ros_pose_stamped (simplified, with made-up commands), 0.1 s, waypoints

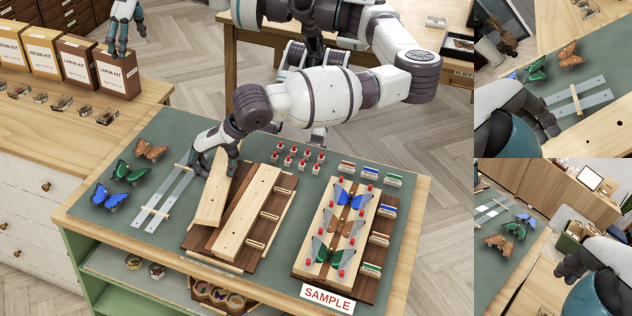R 540 -428 233, 0 0 -100, 100 0 0, 119, tips 21 -14 152, 30 130 154, 6 130 155. L 828 -11 92, -3 11 -99, -21 97 12, 43, tips 20 -28 154, 33 -91 155, 9 -91 154. Base. Camera 1681 392 988, -69 -28 -67, -38 93 0
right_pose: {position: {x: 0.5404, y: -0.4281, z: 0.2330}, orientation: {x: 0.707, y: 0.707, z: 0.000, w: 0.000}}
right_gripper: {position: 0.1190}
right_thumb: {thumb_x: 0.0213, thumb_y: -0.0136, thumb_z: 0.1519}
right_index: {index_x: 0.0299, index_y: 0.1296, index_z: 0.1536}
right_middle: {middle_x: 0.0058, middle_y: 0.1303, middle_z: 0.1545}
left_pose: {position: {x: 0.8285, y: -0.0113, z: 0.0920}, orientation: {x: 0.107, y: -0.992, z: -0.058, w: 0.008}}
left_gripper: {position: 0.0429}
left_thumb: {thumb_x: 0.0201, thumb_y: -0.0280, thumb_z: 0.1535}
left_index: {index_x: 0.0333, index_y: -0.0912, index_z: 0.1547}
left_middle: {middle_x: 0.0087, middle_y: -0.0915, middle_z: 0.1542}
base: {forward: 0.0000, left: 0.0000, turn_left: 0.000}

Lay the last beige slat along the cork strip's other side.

right_pose: {position: {x: 0.5404, y: -0.4283, z: 0.2330}, orientation: {x: 0.707, y: 0.707, z: 0.000, w: 0.000}}
right_thumb: {thumb_x: 0.0212, thumb_y: -0.0135, thumb_z: 0.1519}
right_index: {index_x: 0.0300, index_y: 0.1295, index_z: 0.1536}
left_pose: {position: {x: 0.8657, y: 0.0058, z: 0.0888}, orientation: {x: 0.004, y: -0.998, z: -0.059, w: 0.000}}
left_gripper: {position: 0.0287}
left_thumb: {thumb_x: 0.0239, thumb_y: -0.0579, thumb_z: 0.1452}
left_index: {index_x: 0.0319, index_y: -0.0784, index_z: 0.1524}
left_middle: {middle_x: 0.0081, middle_y: -0.0807, middle_z: 0.1516}
base: {forward: -0.0002, left: 0.0000, turn_left: 0.000}
